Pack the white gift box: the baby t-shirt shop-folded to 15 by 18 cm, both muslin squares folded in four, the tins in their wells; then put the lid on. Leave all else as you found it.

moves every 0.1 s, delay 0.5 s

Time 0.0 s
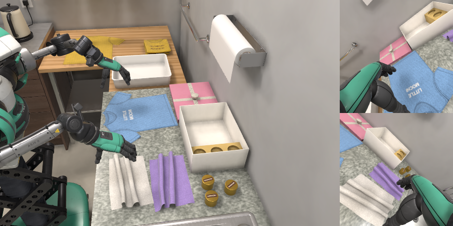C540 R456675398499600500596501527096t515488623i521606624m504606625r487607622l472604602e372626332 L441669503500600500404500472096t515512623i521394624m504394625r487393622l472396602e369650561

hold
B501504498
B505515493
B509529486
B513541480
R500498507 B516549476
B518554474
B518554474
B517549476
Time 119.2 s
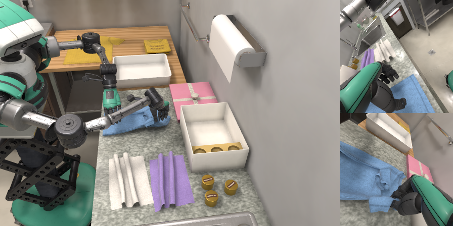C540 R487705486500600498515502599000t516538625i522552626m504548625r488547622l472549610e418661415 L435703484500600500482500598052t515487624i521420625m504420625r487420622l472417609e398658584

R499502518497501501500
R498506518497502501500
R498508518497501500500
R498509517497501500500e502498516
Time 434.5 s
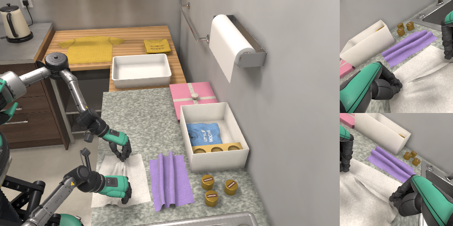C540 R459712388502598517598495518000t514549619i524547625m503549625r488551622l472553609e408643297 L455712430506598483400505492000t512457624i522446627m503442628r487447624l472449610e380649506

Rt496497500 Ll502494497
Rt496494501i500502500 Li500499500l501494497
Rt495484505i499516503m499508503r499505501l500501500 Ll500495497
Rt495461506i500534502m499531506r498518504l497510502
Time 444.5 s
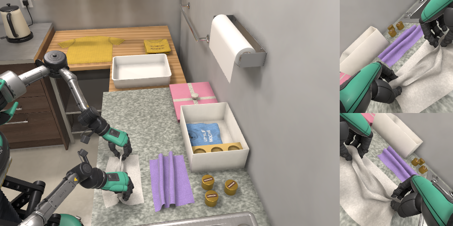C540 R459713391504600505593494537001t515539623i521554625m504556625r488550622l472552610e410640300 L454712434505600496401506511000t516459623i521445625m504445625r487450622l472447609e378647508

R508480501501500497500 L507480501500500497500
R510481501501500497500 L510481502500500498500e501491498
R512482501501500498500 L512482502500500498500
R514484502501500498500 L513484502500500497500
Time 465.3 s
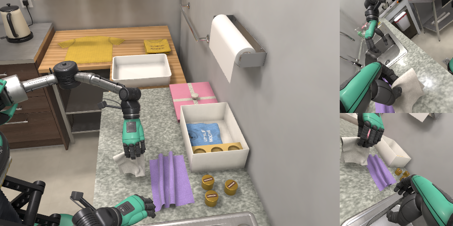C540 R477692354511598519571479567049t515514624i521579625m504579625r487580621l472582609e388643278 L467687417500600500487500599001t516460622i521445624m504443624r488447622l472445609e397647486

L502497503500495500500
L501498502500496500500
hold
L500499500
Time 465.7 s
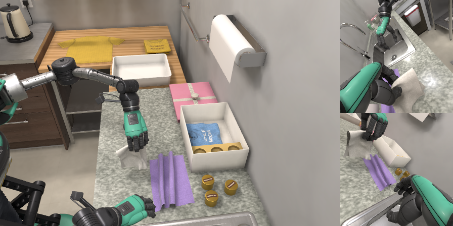C540 R477692354511598518571479567049t515514624i521579625m504579625r487580621l472582609e388643278 L469681419500600500472500596001t516460622i521445624m504443624r488447622l472445609e396644488

hold
hold
hold
hold
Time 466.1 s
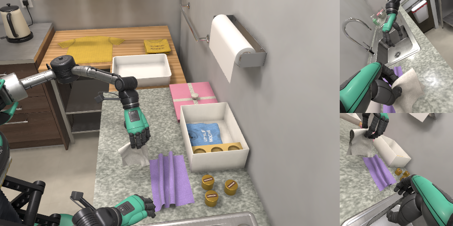C540 R477692354511598518571479567049t515514624i521579625m504579625r487580621l472582609e388643278 L470680421500600500464500593001t516460622i521445624m504443624r488447622l472445609e395643489

hold
hold
hold
hold
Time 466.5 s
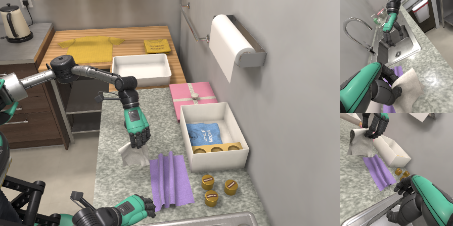C540 R477692354511598518571479567049t515514624i521579625m504579625r487580621l472582609e388643278 L470679421500600500463500593001t516460622i521445624m504443624r488447622l472445609e395643489

L501498501500498500500
L502497503500496500500
L503495506500494500500e497493503
L504493508500492500500
L505491510500490500500
L507490512500488500500
L508489514500486500500
L509488516500485500500
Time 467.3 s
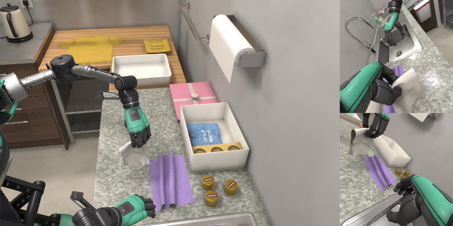C540 R477692354511598518571479567049t515514624i521579625m504579625r487580621l472582609e388643278 L471679421500600500461500592001t516460622i521445624m504443624r488447622l472445609e395642489

L510488517500485499500
L511488517501485499500
L511489518501485500500
L511489519500484500500e497489501
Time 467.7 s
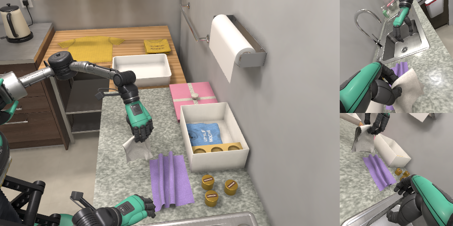C540 R477692354511598518571479567049t515514624i521579625m504579625r487580621l472582609e388643278 L473675425500600500447500585001t516460622i521445624m504443624r488447622l472445609e393639491

L511489520500484500500e496489501
L511489520500485500500e498492500
L512490520500485500500e497492499
L513490520501484500500
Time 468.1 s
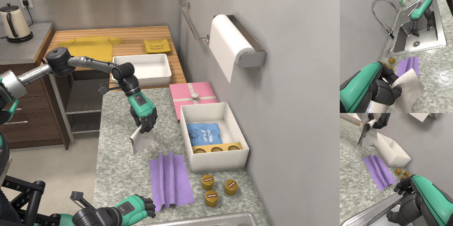C540 R477692354511598518571479567049t515514624i521579625m504579625r487580621l472582609e388643278 L478670433501600500430501571001t516460622i521445624m504443624r488447622l472445609e391636493

L513490521501484500500
L513492520500484499500
L514493519500485499500
L516493519501485500500
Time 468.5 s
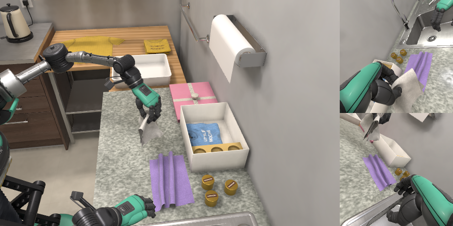C540 R477692354511598519571479567049t515514624i521579625m504579625r487580621l472582609e388643278 L483666441500600499415500552001t516460622i521445624m504443624r488447622l472445609e389632493

L517494519501484500500
L517495518500485500500
L516496516500486500500
L516497515501487499500
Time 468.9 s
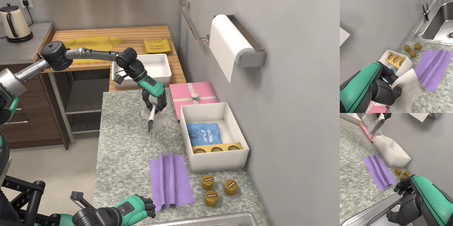C540 R477692354511598518571479567049t515514624i521579625m504579625r487580621l472582609e388643278 L488662450500600499405500530001t516460622i521445624m504443624r488447622l472445609e390629492

L514497512501489499500
L512498510500491500500
L509499507500494500500
L506499505501496500500
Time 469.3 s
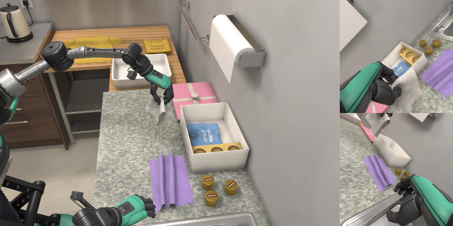C540 R477692354511598518571479567049t515514624i521579625m504579625r487580621l472582609e388643278 L496659458500600499400500508001t515460622i521445624m504443624r488447622l472445609e393627487

hold
L500499500500499499500
hold
hold
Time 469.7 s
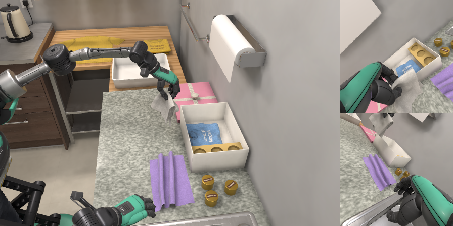C540 R477692354511598518571479567049t515514624i521579625m504579625r487580621l472582609e388643278 L502658464500600499400500491001t515460622i521445624m504443624r488447622l472445609e396627480

hold
L500500500
B502500500
B508500500
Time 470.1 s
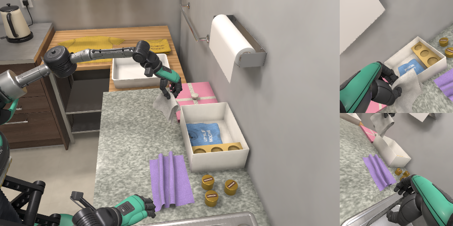C540 R477692354511598518571479567049t515514624i521579625m504579625r487580621l472582609e388643278 L503658465500600500401500487001t515460622i521445624m504443624r488447622l472445609e398628478

B515500500
B522500500
L503502501500500501500 B528500500
L502501500 B531501499
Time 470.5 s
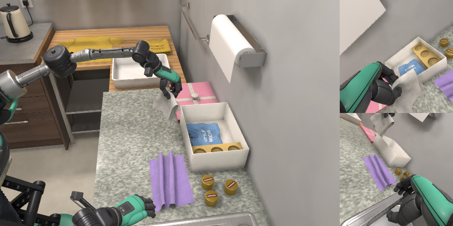C540 R477692354511598518571479567049t515514624i521579625m504579625r487580621l472582609e388643278 L503658465501600500401501487001t515460622i521445624m504443624r488447622l472445609e397628478

B532501499
B531500500
B528500500
B523501500
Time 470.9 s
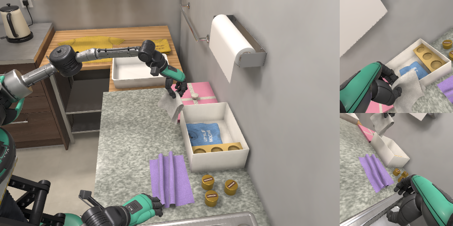C540 R484692355512598519571479567049t515514624i521579625m504579625r487580621l472582609e394643279 L511658466501600500401501487001t515460622i521445624m504443624r488447622l472445609e403628479

B517500500
B509500500
hold
hold
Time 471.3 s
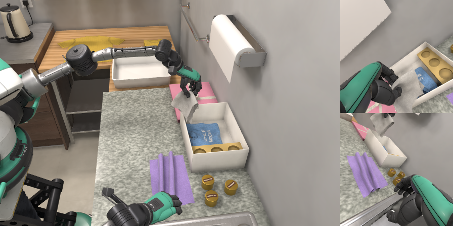C540 R498692357511598518571479567049t515514624i521579625m504579625r487580621l472582609e407643281 L525658468500600500401500487001t515460622i521445624m504443624r488447622l472445609e417628481

hold
hold
hold
hold
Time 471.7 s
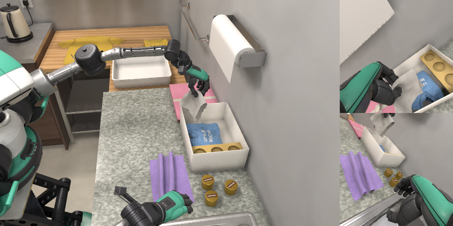C540 R504692358511598518571479567049t515514624i521579625m504579625r487580621l472582609e415643282 L531659469500600500401500487001t515460622i521445624m504443624r488447622l472445609e425628482

hold
hold
hold
R500499500 L500499500
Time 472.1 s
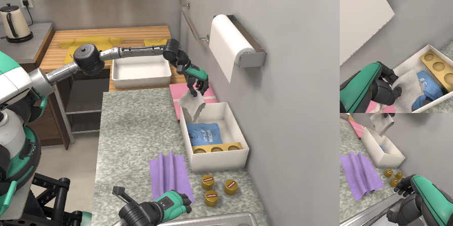C540 R504692358511598518571479567049t515514624i521579625m504579625r487580621l472582609e415643282 L530658469500600500401500487001t515460622i521445624m504443624r488447622l472445609e424628482

Re500503499 Le500502500
hold
Re500510498 L499499500e502506501
R500496500e500512498 Le502507501
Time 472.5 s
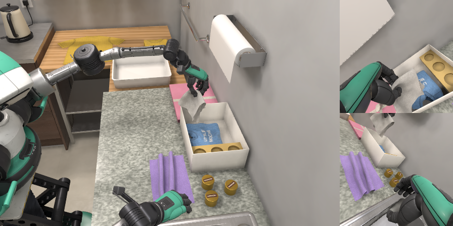C540 R503692358512598518571479567049t515514624i521579625m504579625r487580621l472582609e415643282 L530658469500600500401500487001t515460622i521445624m504443624r488447622l472445609e425628482

Re501515498 L499500500e503510500
Re501515498 Le503509500
Re501517498 Le503510500
Re502517498 Le503510500
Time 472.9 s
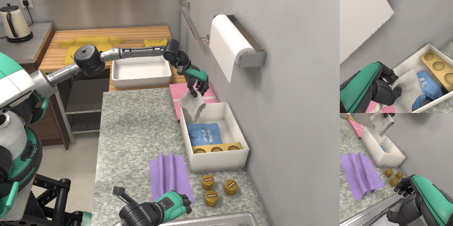C540 R503692358511598518571479567049t515514624i521579625m504579625r487580621l472582609e415644282 L530659469500600500401500487001t515460622i521445624m504443624r488447622l472445609e425628482

Re502517499 L499498500e503512499
Re503519499 L500498500e504513498
Re503520499 Le505513497
Re504520499 Le505513497
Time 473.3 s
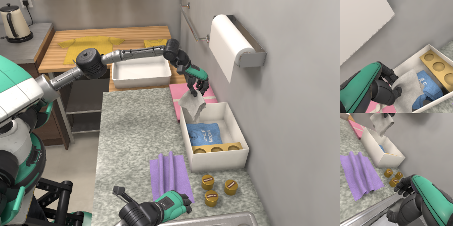C540 R504692358512598519571479567049t515514624i521579625m504579625r487580621l472582609e415650281 L530658469500600500401500487001t515460622i521445624m504443624r488447622l472445609e426632482

Re504520500 Le505513497
Re504519500 Le505512496
R499499500e505519500 Le505513495
Re506521500 Le506515494
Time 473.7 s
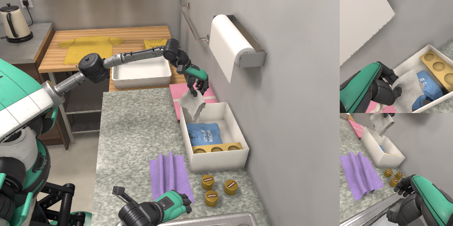C540 R504692358512598518571479567049t515514624i521579625m504579625r487580621l472582609e416658280 L530658469500600500401500487001t515460622i521445624m504443624r488447622l472445609e427637482

Re507521501 Le507515493
Re507520501 Le506514492
R499500500e507519501 L500499500e507513490
Re507518502 L500500500e507513489
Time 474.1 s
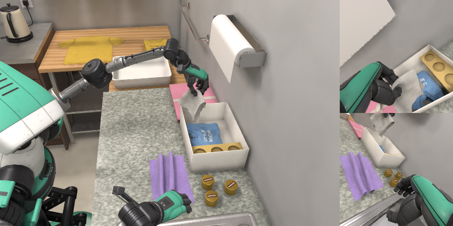C540 R503692358512598519571479567049t515514624i521579625m504579625r487580621l472582609e418666280 L530658469500600500401500487001t515460622i521445624m504443624r488447622l472445609e429643481

R500500500e508517502 Le506513488
Re507514502 L500501500e505511489
R500500501e505509501 Le504507491
Re502504501
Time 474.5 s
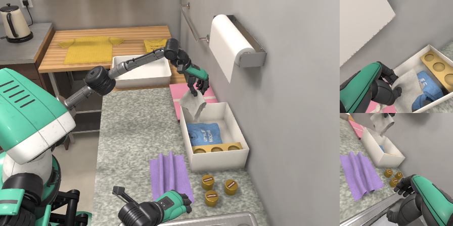C540 R503692358512598518571479567049t515514624i521579625m504579625r487580621l472582609e420676280 L530658469500600500401500487001t515460622i521445624m504443624r488447622l472445609e432649478

hold
hold
hold
hold
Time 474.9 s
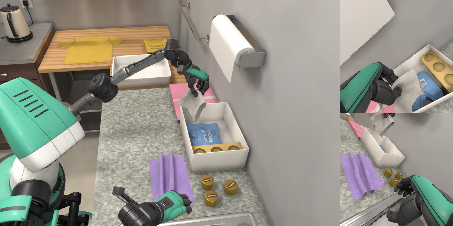C540 R504692358512598519571479567049t515514624i521579625m504579625r487580621l472582609e424683281 L531658469500600499401500487001t515460622i521445624m504443624r488447622l472445609e435655473

hold
hold
L500501500
hold
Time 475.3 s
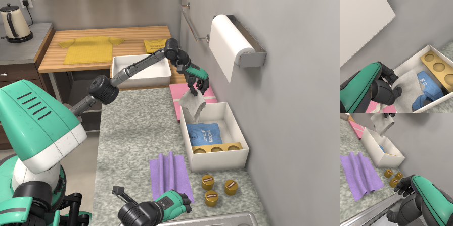C540 R503692358512598519571479567049t515514624i521579625m504579625r487580621l472582609e424684281 L530658469500600500401500487001t515460622i521445624m504443624r488447622l472445609e436656471

hold
hold
hold
hold
hold
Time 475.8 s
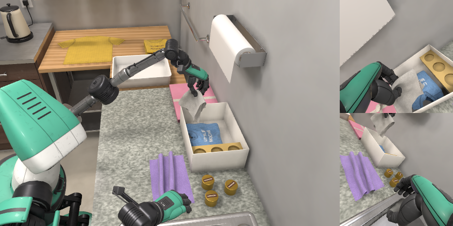C540 R503692358512598519571479567049t515514624i521579625m504579625r487580621l472582609e424684281 L530658469500600500401500487001t515460622i521445624m504443624r488447622l472445609e436656471

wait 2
L498500500
L495500499
R500500500 L492500499
L489500499
L485501498
L483501497
L481502498
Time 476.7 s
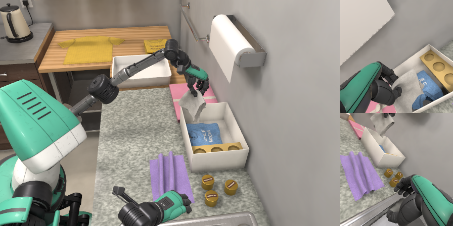C540 R503692358511598519571479567049t515514624i521579625m504579625r487580621l472582609e424684281 L530658469500600500401500487001t515460622i521445624m504443624r488447622l472445609e436656472

L481503498e486498521
L481504498500500501500
L480505497
L480509497
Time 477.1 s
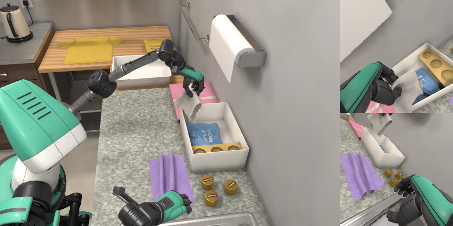C540 R504692358511598519571479567049t515514624i521579625m504579625r487580621l472582609e424684281 L525659468500600500401500487001t515460622i521445624m504443624r488447622l472445609e432656482

L480513498
L482518498
L485522498
L491524499
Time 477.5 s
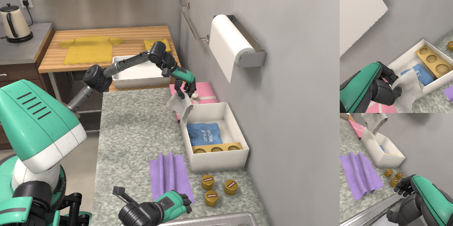C540 R504692358511598519571479567049t515514624i521579625m504579625r487580621l472582609e424684281 L516660467500600500401500487001t515460622i521445624m504443624r488447622l472445609e426656491

L497524499500500501500e495507510
L502524500500500502500
L506522501
L512519502499500502500
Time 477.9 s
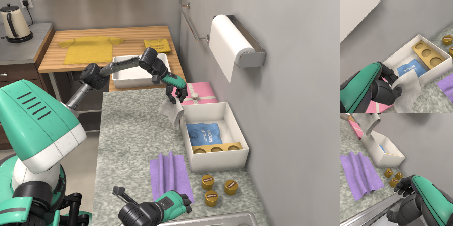C540 R504692358511598519571479567049t515514624i521579625m504579625r487580621l472582609e424684281 L508667466500600500401500487001t515460622i521445624m504443624r488447622l472445609e420659500

L518513503499500502500
L524509503500500502500
L526508503500500502500
L525509503500500502500
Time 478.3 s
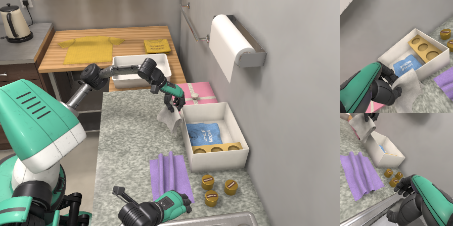C540 R504692358512598519571479567049t515514624i521579625m504579625r487580621l472582609e424684281 L508677466499600500401499487001t515460622i521445624m504443624r488447622l472445609e418662505

L524510503500500501500
L523511503500500501500e514502484
L522513503500500502500
L521513503
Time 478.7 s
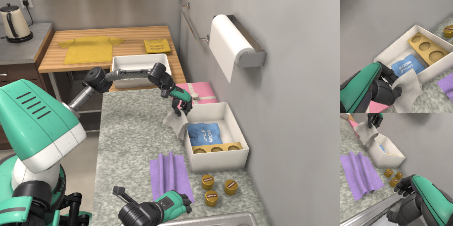C540 R504692358512598518571479567049t515514624i521579625m504579625r487580621l472582609e424684281 L516683467496600500401496487001t515460622i521445624m504443624r488447622l472445609e423665503

L521514503
L519515503
L518517502
L518517502
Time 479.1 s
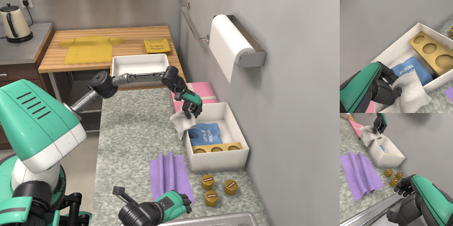C540 R504692358511598518571479567049t515514624i521579625m504579625r487580621l472582609e424684281 L527688469492600499401492487001t515460622i521445624m504443624r488447622l472445609e431666495

L517518503
L516517502
L515516502500500498500
L515514502500500497500
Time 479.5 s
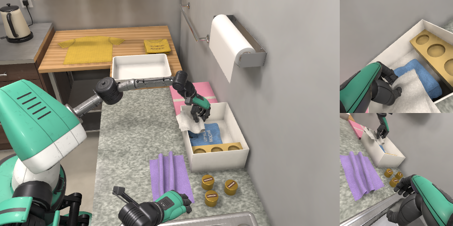C540 R504692358512598518571479567049t515514624i521579625m504579625r487580621l472582609e424684281 L535695470491600499401491487001t515460622i521445624m504443624r488447622l472445609e437669488

L514513503501500496500
L513511501501500496500
L512509502500499497500
L510507501500500497500
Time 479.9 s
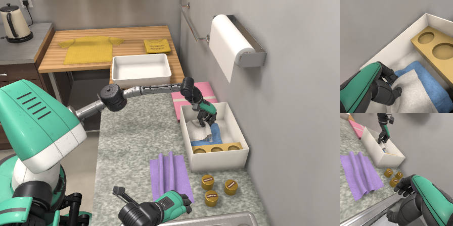C540 R504692358511598518571479567049t515514624i521579625m504579625r487580621l472582609e424684281 L542702471491600499401491487001t515460622i521445624m504443624r488447622l472445609e442674482

L508505501501500497500
L506504501
L504502500500500499500
L502500500500500499500
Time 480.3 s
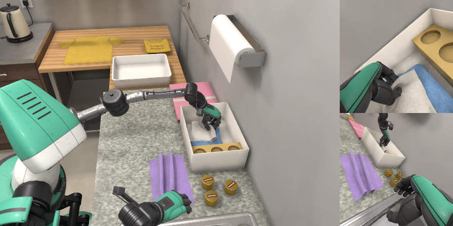C540 R504692358511598518571479567049t515514624i521579625m504579625r487580621l472582609e424684281 L549708472496600500401496487001t515460622i521445624m504443624r488447622l472445609e444678478

hold
hold
L500499500500500499500
L501499500t500502500i500497500m500497500r500495500l500495501
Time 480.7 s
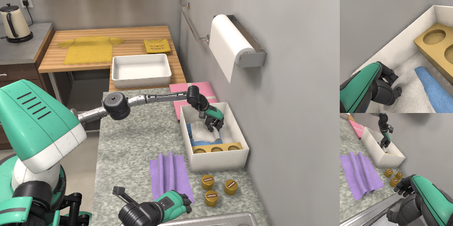C540 R504692358511598518571479567049t515514624i521579625m504579625r487580621l472582609e424684281 L552711472499600500401499487001t515460622i521445624m504443624r488447622l472445609e446680475

L501498501500500498500t500512502i500489501m500490501r500488500l500488501
L502498500500500497500t500518502i500484501m500486501r500485500l500484500
L503497501500500497500t500516502i500486501m500488501l500490500
L504496500501500496500r500490500l501492499
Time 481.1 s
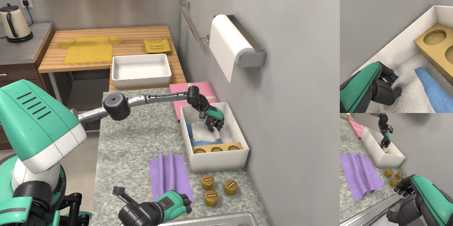C540 R504692358511598519571479567049t515514624i521579625m504579625r487580621l472582609e424684281 L553711472500600500401500487001t515460622i521445624m504443624r488447622l472445609e446680474

L504495500501500496500l501495499
L503494501500500496500
L503494501500500496500l500498500
L503493500501500496500
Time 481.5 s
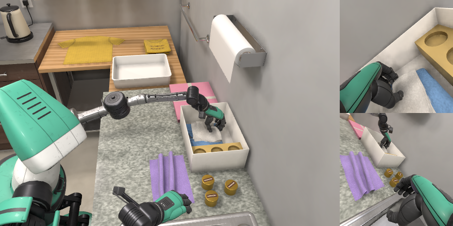C540 R504692358511598519571479567049t515514624i521579625m504579625r487580621l472582609e424684281 L554710472503600500401503487019t515469623i521435625m504434625r488437622l472434610e446680476

L503492500501500496500e498494502
L502491500500500497500
L501490501500500498500
L501492501
